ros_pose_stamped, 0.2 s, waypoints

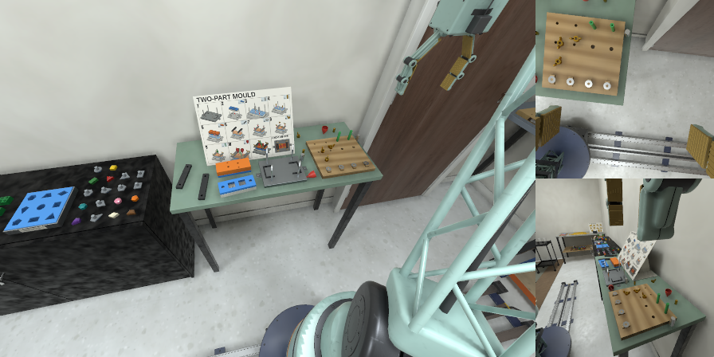R 620 -436 380, 0 0 -100, -2 -100 0, 155. Camera 56 195 726, 63 -13 -76, -20 -98 0
pose: {position: {x: 0.6199, y: -0.4357, z: 0.3799}, orientation: {x: -1.000, y: 0.011, z: 0.000, w: 0.000}}
gripper: {position: 0.1549}

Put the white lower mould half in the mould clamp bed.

pose: {position: {x: 0.6204, y: -0.3980, z: 0.3629}, orientation: {x: -0.999, y: 0.054, z: 0.000, w: 0.000}}
gripper: {position: 0.1150}
